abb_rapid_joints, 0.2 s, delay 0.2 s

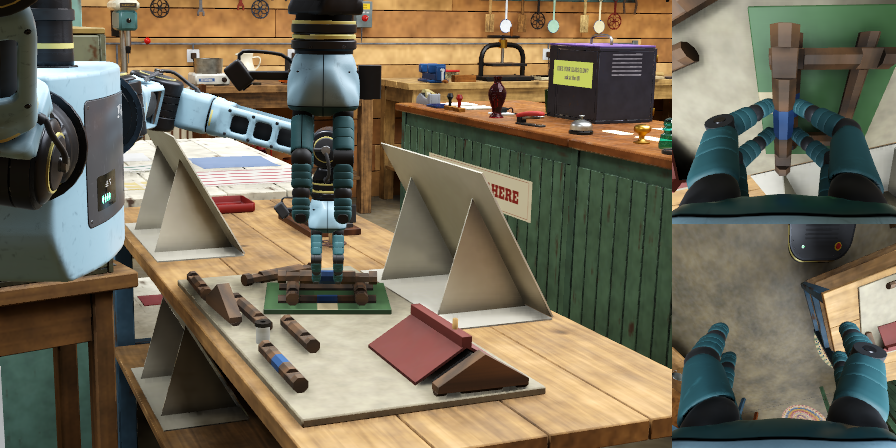R joints -8 132 29 115 -45 86 128, 377 -257 349, 0 0 -100, 0 100 0, 112, tips 19 -66 131, 19 66 131, -19 66 131, -19 -66 131. L joints 95 93 -110 98 -92 76 95, 379 516 75, 0 -1 -100, -1 100 -1, 15, tips 19 15 129, 19 -16 130, -19 -16 130, -19 15 130. Torso joints 673. Base. Camera 384 -1210 516, 1 98 -20, 100 0 1
T_ROB_R: MoveAbsJ [-8.2,132.2,29.5,115.1,-45.1,86.0,127.9], vmax, fine, tool0;
T_ROB_R: g_MoveTo 111.7;
T_ROB_R: Set_thumb [18.6,-65.9,131.2];
T_ROB_R: Set_index [18.6,65.7,131.2];
T_ROB_R: Set_middle [-18.6,65.7,131.2];
T_ROB_R: Set_ring [-18.6,-65.7,131.2];
T_ROB_L: MoveAbsJ [95.4,93.3,-109.8,97.6,-92.0,75.6,94.9], vmax, fine, tool0;
T_ROB_L: g_MoveTo 15.1;
T_ROB_L: Set_thumb [18.6,15.3,129.4];
T_ROB_L: Set_index [18.6,-16.0,130.2];
T_ROB_L: Set_middle [-18.6,-16.3,130.2];
T_ROB_L: Set_ring [-18.6,15.0,130.1];
Set_torso [672.7];
Set_base [0.0,0.0,0.0];

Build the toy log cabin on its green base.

T_ROB_L: MoveAbsJ [94.1,92.7,-110.5,94.9,-91.8,73.5,94.2], vmax, fine, tool0;
T_ROB_L: g_MoveTo 0.5;
T_ROB_L: Set_thumb [18.6,-7.7,117.2];
T_ROB_L: Set_index [18.6,20.6,106.4];
T_ROB_L: Set_middle [-18.6,20.3,106.4];
T_ROB_L: Set_ring [-18.6,-21.9,106.1];
Set_base [0.0,-0.2,0.0];
